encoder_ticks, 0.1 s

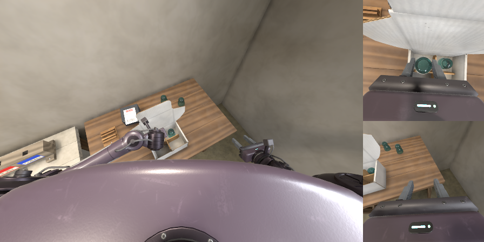R joints 35 95 -118 132 47 -13 -128, 320 -293 190, 79 21 -57, 26 -97 0, 53. L joints 5 41 -50 124 -33 -91 -62, 361 150 143, 44 24 -87, 48 -88 0, 44. Torso joints 858. Base. Head 0 62. Camera 117 -1 770, 47 0 -88, 0 -100 0
2444,3124,707,3551,2579,1902,595,53,2108,2514,1479,3455,1677,1014,1347,44,858,0,0,2048,2049,2753

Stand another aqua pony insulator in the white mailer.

2444,3124,707,3551,2578,1901,596,53,2186,2537,1386,3402,1678,1060,1412,33,858,0,0,2048,2050,2753
